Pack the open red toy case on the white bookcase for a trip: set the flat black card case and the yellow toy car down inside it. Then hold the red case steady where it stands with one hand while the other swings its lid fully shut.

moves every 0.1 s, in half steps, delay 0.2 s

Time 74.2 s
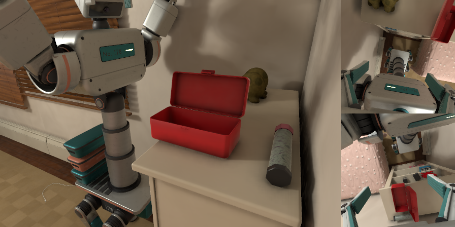C522 R458483425500600500548500588144e407457371 L498471476500600500452500412144e507446549

hold
R500504500 L500504500
R500512500e497510500 L500512500e493508502
R500524500e496522502 L500524500e489518504
R500540500e495538503 L500540500e488532505
R500554500e498550499 L500554500e493546505
R501568498e502560494 L501568498e505556504
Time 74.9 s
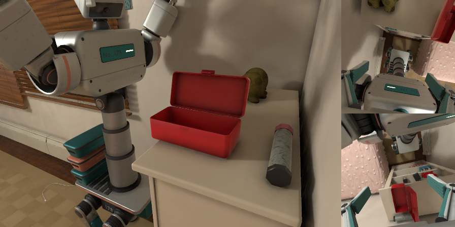C522 R458485425500600500548500588144e407458371 L498473476500600500452500412144e507447550

R504566498e505562494 L504566498e506558502
R504564498e506562492 L504566498e507558501
R504560498502500501500e507560495 L504562498502500501500e506556500
R501556498e507556495 L501558498e504556498
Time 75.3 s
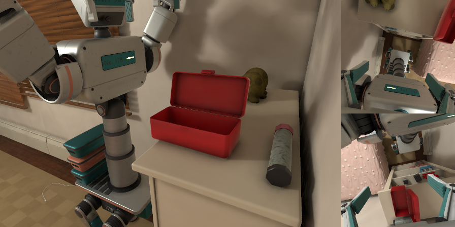C522 R458495425500600500548500588144e407467371 L498483476500600500452500412144e507456550

R501556498e508556496 L504556498e507556498
R504556498e511558493 L504556498e510556498
R504558498e512558492 L504558498e513558497
R504558498e515558492 L504556498500500503500e514558496
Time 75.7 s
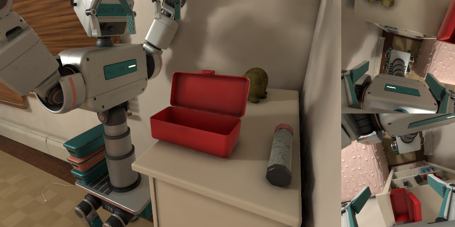C522 R458504425499600501548500588144e408477370 L499493475500600500452500412144e507465550

R501556498e516558490 L503554497e514558496
R501556498500500503500e519560490 L501556498e517558496
R501556498e520560488 L501556498e519558495
R500556500e523560485 L500558500e524558497
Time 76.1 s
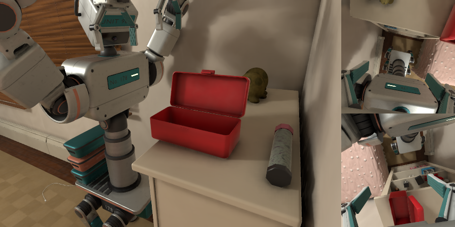C522 R459514425499600501548500588144e410487368 L499502475499600501452500412144e510474550

R499554502500500500500e523558485 L499554502e522556495
R497546503e520554488 L496546502e517552496
R495534503e516546493 L495532503500500497500e508544496
R493518505500500497500e510530498 L492518504e501528498
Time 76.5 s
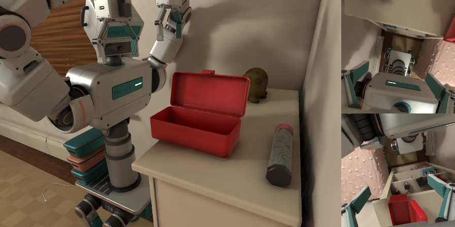C522 R459523425499600501548500588144e413496366 L500512475499600501452500412144e513484549

R493506505 L492506504
hold
L496500502500500500500
R501504498
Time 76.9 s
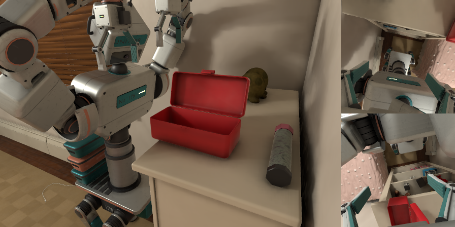C522 R458527425500600500548500588144e415502365 L499515475500600500452500412144e514489548

hold
L503502500
hold
R501502498
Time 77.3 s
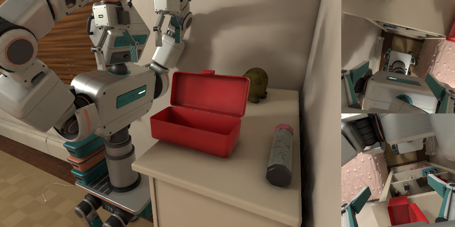C522 R458527426500600500548500588144e415502365 L498515476500600500452500412144e514489548

R505504494503498500500
R507506488504498498500
R508510481508496496500
R510514472509496495500
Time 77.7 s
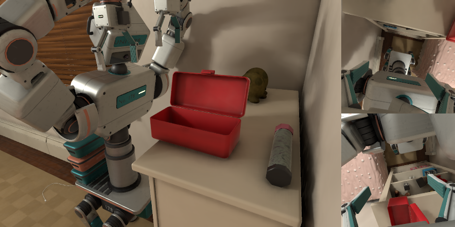C522 R458527425500600501548499588144e415503365 L498515476500600500452500412144e514489549

R515518466514494493500
R519522459518494491500e480546455
R522526456519494490500
R521532450522496487500
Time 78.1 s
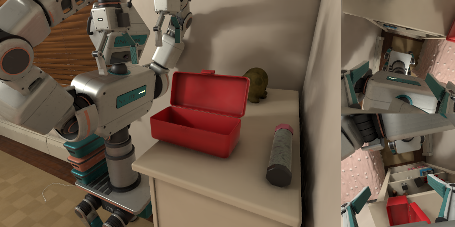C522 R460529421503600506545494589144e414507360 L498515476500600500452500412144e514489549

R524536447523496485500
R524540444527498483500
R523544441528498482500
R522548440530500480500
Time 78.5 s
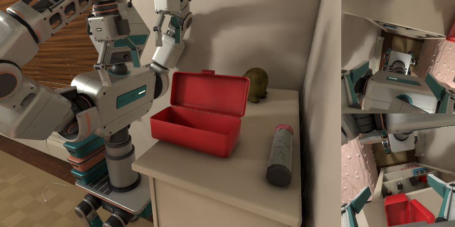C522 R463534414509598518542480589144e410517351 L498515476500600500452500412144e514489549

R520552439528502479500
R519554440529506478500
R516556440529510478500
R512558439531514476500
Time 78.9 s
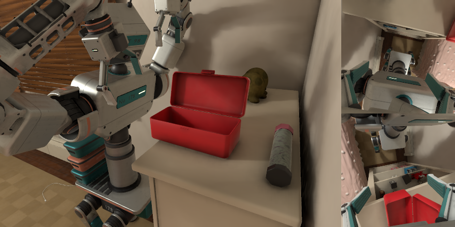C522 R467541404519592534538461584144e402533342 L498515476500600500452500412144e514489549

R505560441529518478500
R499564445531522482500
R492568454536526488500
R484570463542532496500
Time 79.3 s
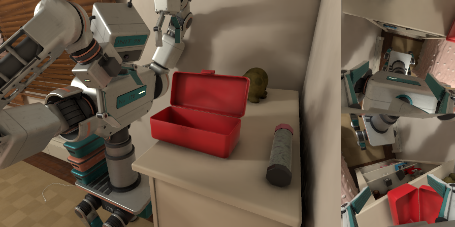C522 R469551394533582547537443573144e387550338 L498515476500600500452500412144e514489549

R475574474550538506500
R470572486557542516500
R466568497562542526500e387536560
R465560504565544531500e395516563
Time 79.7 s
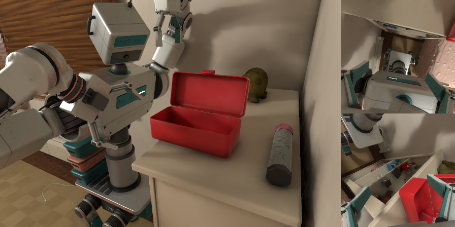C522 R468560388544570556543429555144e368564341 L498515476500600500452500412144e514489549

R464552506566544537500e399496567
R465544507566546540500e408484569
R469538506565546541500e419472568
R473534504563546540500e427466569
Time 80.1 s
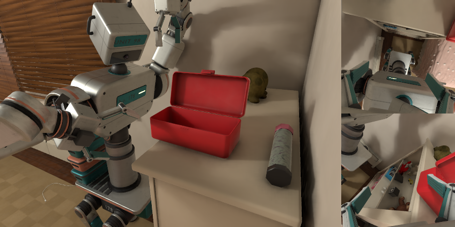C522 R461573387551553568565424510144e349568351 L498515476500600500452500412144e514489549

R477530499559544539500e438456565
R481526495554544538500e447450563
R484522491549542536500e458446559
R485520490544540532500e465444557
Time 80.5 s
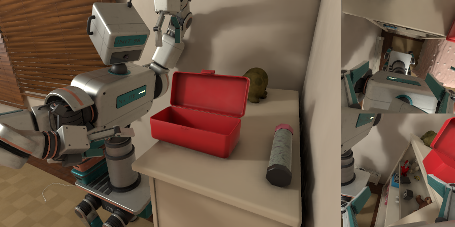C522 R457578388559540570577445466144e337563362 L498515476500600500452500412144e514489549

R488518490538536529500e472446549
R489518488535532527500e480448543
R492516488529528524500e485452537
R493514489525526521500e490458534
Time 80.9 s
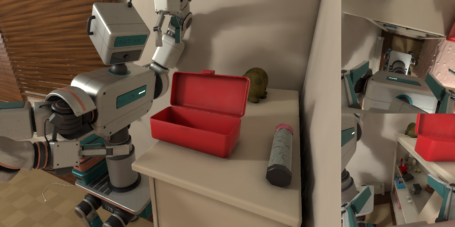C522 R454582387568534565573473438144e330555372 L498515476500600500452500412144e514489549

R495512491518520515500e491468526
R495510493514516512500e495474522
R497506495509510508500
R498504496506506505500
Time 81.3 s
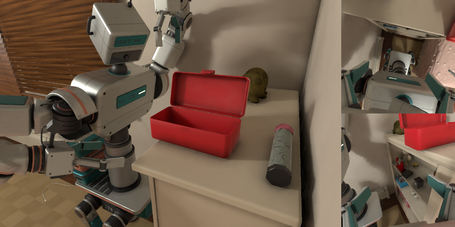C522 R453584385573533560565492424144e328548377 L498515476500600500452500412144e514489549

hold
hold
R504506501500500500460
R526534509503502500460
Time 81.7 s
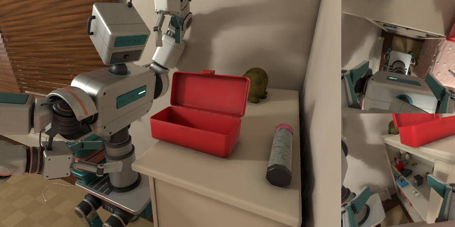C522 R453585384575533558562498421144e328545379 L498515476500600500452500412144e514489548

R553566521507504498460
R576590530508506496460
R588598535508508496467
R593596539507510498500
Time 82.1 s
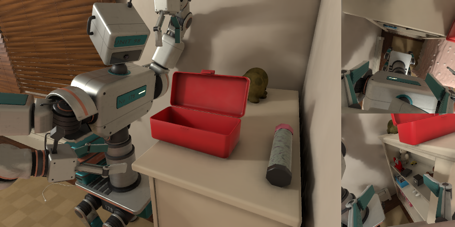C522 R456590385575532557561499421117e330547375 L498515476500600500452500412144e514489549

R597592543506510500500
R602586544504512501500
R606582548503514503500
R608576552502518504500
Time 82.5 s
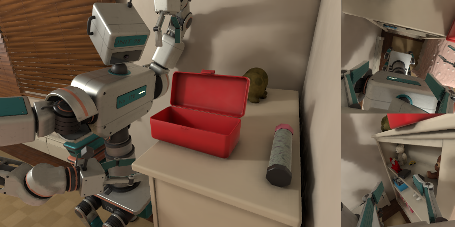C522 R471605391578528556558502418084e341557359 L498515476500600500452500412144e514489549

R609570557500520506500
R610564559498522506500
R610560561496524507500
R611558564497526510500
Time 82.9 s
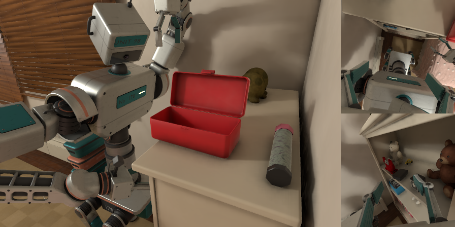C522 R489618400582528550551504414084e359570345 L498515476500600500452500412144e514489549

R610554569495530512500
R609550573494534516500
R606546576492538519500e714596510
R593540576492540522500e719590535
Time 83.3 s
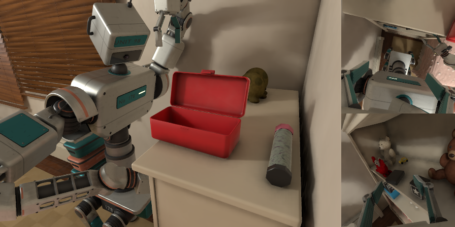C522 R507628410587532538539506408084e384585337 L498515476500600500452500412144e514489549

R582536574491542524500
R563530568489542525500
R550528565491542526500
R535526558492542528500
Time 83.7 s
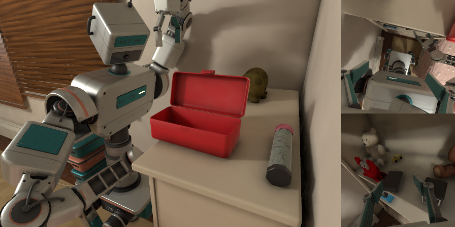C522 R523635422588543518518505402084e418600340 L498515476500600500452500412144e514489548

R522524555495540527500
R508520546495536525500
R502516535496530520500
R499510523497520513500
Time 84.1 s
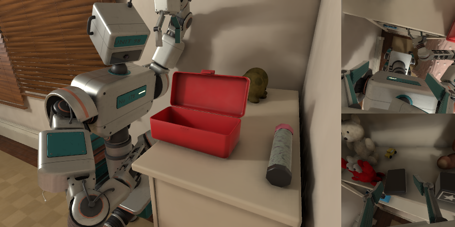C522 R530640432582557497494503400084e445613356 L498515476500600500452500412144e514489548

R499504510499512507500
hold
R500500500
hold
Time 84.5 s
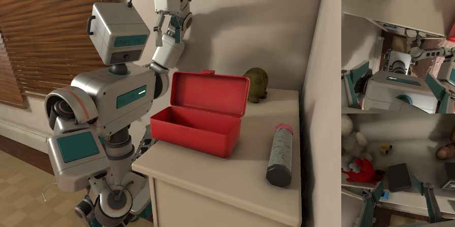C522 R530642437575564485481500402084e454620369 L498515476500600500452500412144e514489548

hold
R525520495
R550538490500498500500
R563550487
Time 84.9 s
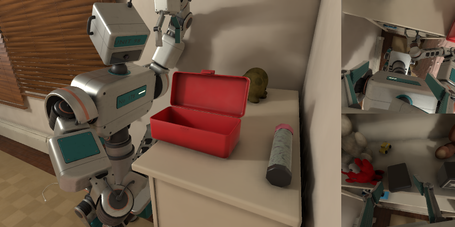C522 R530642437575564485480500402084e455620369 L498515476500600500452500412144e514489549

R559548489
R543538492
R531530494
hold
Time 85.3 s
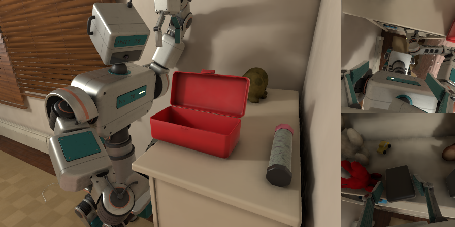C522 R539650435575565485480500402084e456619369 L498515476500600500452500412144e514489549

hold
R503502500
hold
hold
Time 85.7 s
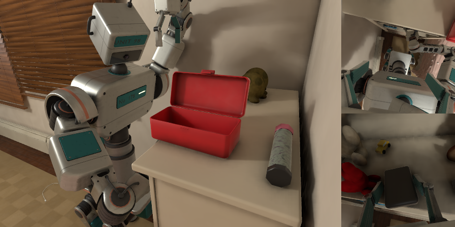C522 R542652435575564485481500402084e456618369 L498515476500600500452500412144e514489549

hold
R500500500500500500460
R500500500500500500460
R500500500500500500460
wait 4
R499500502500500500490
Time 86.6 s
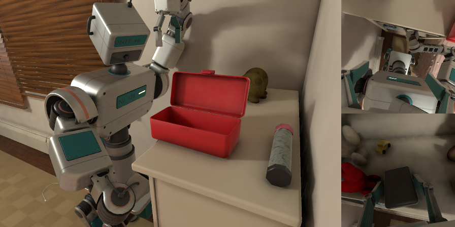C522 R542652435575564485481500402077e456618369 L498515476500600500452500412144e514489549

R498498499500500497490
R495492493498500493490
R492484485497500487500
R488474480496500483500
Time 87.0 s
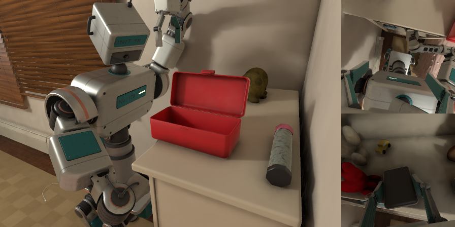C522 R542652435575564485481500402074e456618369 L498515476500600500452500412144e514489549

R487476481497500485500
R492482488499500489500
hold
hold
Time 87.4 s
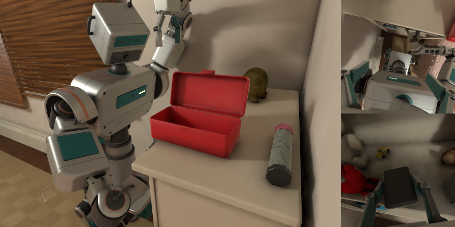C522 R540649432580557484481500402074e453618366 L498515476500600500452500412144e514489549

hold
hold
R487492497501490493500
R475482492502478486500
R461472488504468480500
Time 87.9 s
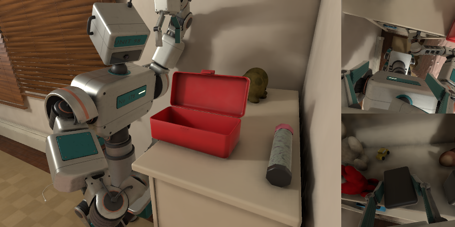C522 R540648431581556484481500402074e452618365 L498515476500600500452500412144e514489549

R452468489505460478500
R448466488508458478500
R442466485508456478500
R437464479510454479500
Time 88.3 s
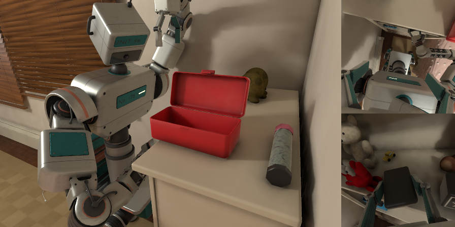C522 R534644430588547500498503400074e442613355 L498515476500600500452500412144e514489549

R429464472510452482500
R418462460510452485500
R406462447509452489500
R396460434508456494500
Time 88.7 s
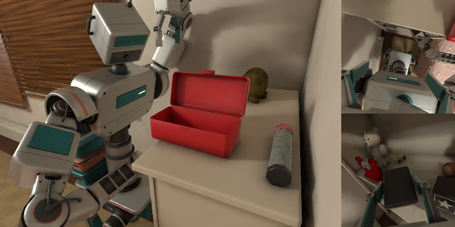C522 R524638426590536525524507403074e422601342 L498515476500600500452500412144e514489549

R391456424508460496500
R391450421507466501500
R394444418506472502500
R397434421503476505500
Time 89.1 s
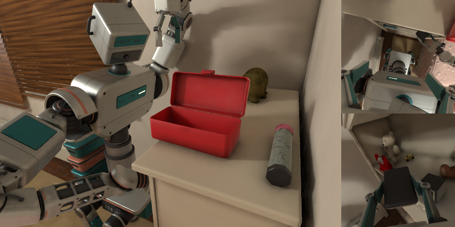C522 R507632415582531547547510412074e393587336 L498515476500600500452500412144e514489549

R401428425502482507500
R404420430499486510500e362466562 Le500500500
R407414437498492512500
R413404442498496512500
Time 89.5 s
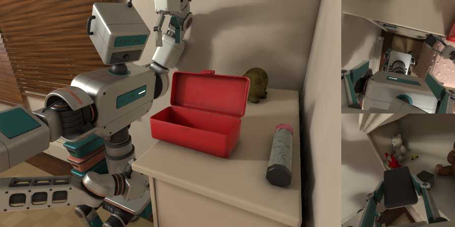C522 R490621403575532558557513419074e368574341 L498515476500600500452500412144e514489549

R417394449498498512500
R424386454497502510500
R428382455495504512500
R435378456495508512500
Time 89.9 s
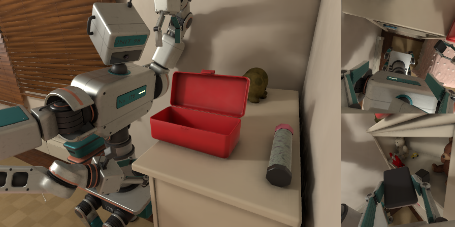C522 R476605394571538559559515420074e348570352 L498515476500600500452500412144e514489548

R442372457495512512500
R452370454494518510500e468496535
R463368451493522512500
R481372442490530512500
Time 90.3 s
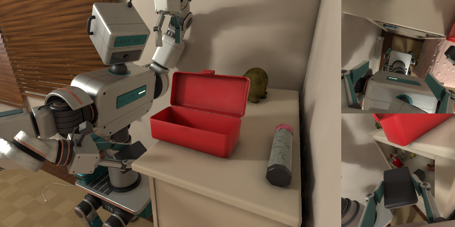C522 R465586387571545554553516417074e336567362 L498515476500600500452500412144e514489548

R502380436488536511500
R525398432487542510500
R547420432485544508500
R568442434485546508500e583482429
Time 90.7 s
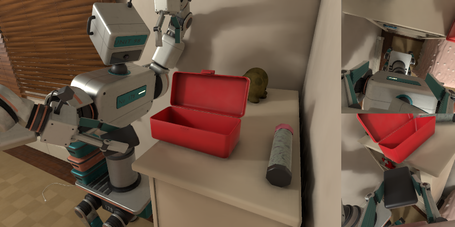C522 R462566377575554539537514408074e335565364 L498515476500600500452500412144e514489548

R585460439485546508500e616500409
R603474443485546508500e655522393
R612486448486546507500
R613506459488542505500
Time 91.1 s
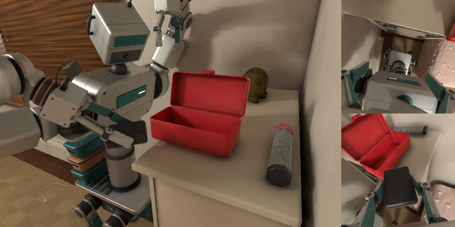C522 R473557367578561514513507401074e347561353 L498515476500600500452500412144e514489548

R603526471492534504500
R571544484493524502500
R536554494
R511552499
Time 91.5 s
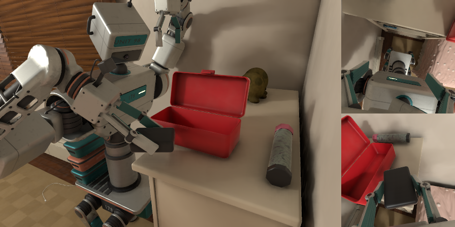C522 R490559360576564494491502400074e376567338 L498516476500600500452500412144e514489548

R502542501
R502528501
hold
hold
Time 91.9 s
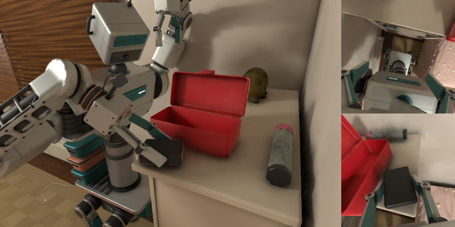C522 R493566360576564490487500401074e378569337 L498515476500600500452500412144e514489549

hold
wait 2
R500500500500500500512
hold
hold
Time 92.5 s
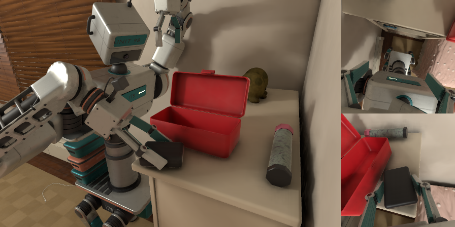C522 R493567360576564490487500401074e377569338 L498515476500600500452500412144e514489549

R500500500
R500484500
R500454500
R500434497500494500500
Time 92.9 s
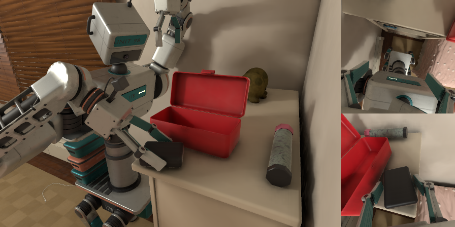C522 R493568360576564490487500401086e377569338 L498515476500600500452500412144e514489549

R501436493499482504500
R502452488498470509500
R503470487498462512500
R504482485497456513500
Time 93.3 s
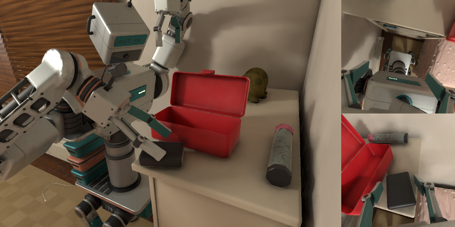C522 R493559359576565492490500401086e383568336 L498515476500600500452500412144e514489549

R505488488497454513500
R505490491495454512500
R506492492497454510500
R505494494495454509500
